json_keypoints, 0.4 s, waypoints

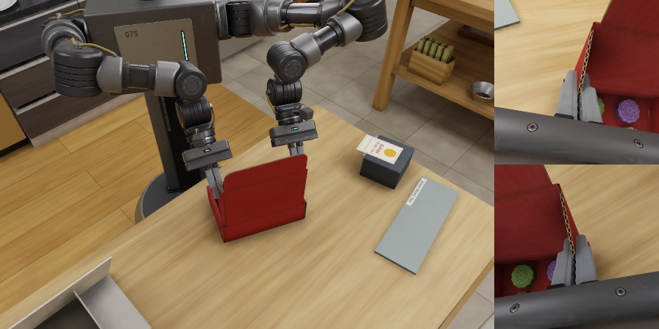R 584 115 164, 72 16 -68, 21 -98 0, 2. L 551 327 164, 74 6 -68, 9 -100 1, 2. Base. Camera 1230 106 938, -68 9 -73, 16 99 -3
{"right": {"points": [498.0, 95.9, 245.6, 581.7, 125.7, 164.2, 586.4, 104.2, 164.1]}, "left": {"points": [462.5, 319.4, 245.5, 551.7, 315.7, 164.5, 549.7, 337.6, 164.3]}, "base": [0.0, 0.0, 0.000]}

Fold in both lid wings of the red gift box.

{"right": {"points": [493.9, 117.1, 244.9, 581.9, 130.5, 163.8, 582.9, 110.5, 164.0]}, "left": {"points": [466.9, 297.5, 245.5, 554.9, 310.0, 164.2, 549.7, 329.8, 164.3]}, "base": [0.2, 0.0, 0.000]}
